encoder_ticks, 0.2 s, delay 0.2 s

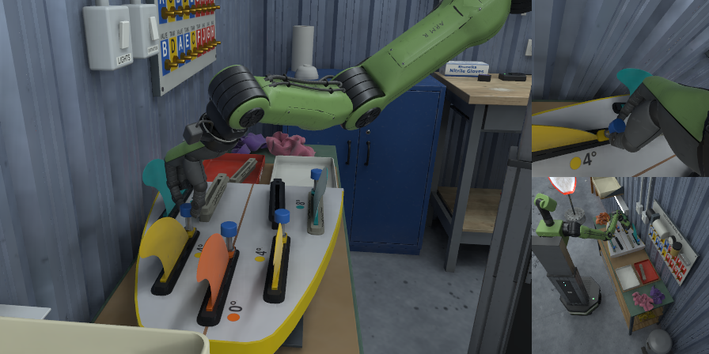R joints 27 42 72 -102 84, 470 -583 158, 0 -1 -100, -25 -97 1, 11, tips 15 29 124, 15 65 126, 7 45 63, -10 44 56. Torso joints 778. Base. Camera 1029 -139 485, -82 -44 -36, -48 88 1
2352,2531,2870,893,3000,11,15,29,124,15,65,126,7,45,63,-10,44,56,778,0,0,2048

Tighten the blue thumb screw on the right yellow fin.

2352,2531,2870,893,3000,13,2,29,124,28,65,126,7,45,66,-10,43,59,778,0,0,2048
